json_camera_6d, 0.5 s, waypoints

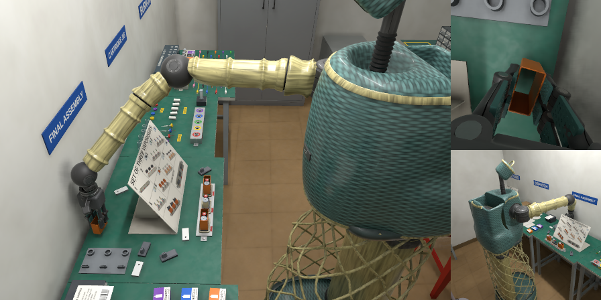R -489 269 1369, 0 80 60, -98 -12 16, 29. Base. Camera 1104, 0 -80 -60
{"arm": {"position": [-0.489, 0.269, 1.369], "rotation": [-0.201, 0.584, -0.787, -0.980, -0.121, 0.160], "gripper": 0.029}, "base": [0.000, 0.000, 0.000]}

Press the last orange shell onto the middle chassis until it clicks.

{"arm": {"position": [-0.367, 0.220, 1.236], "rotation": [-0.141, 0.591, -0.794, -0.990, -0.083, 0.115], "gripper": 0.018}, "base": [0.000, 0.000, 0.000]}
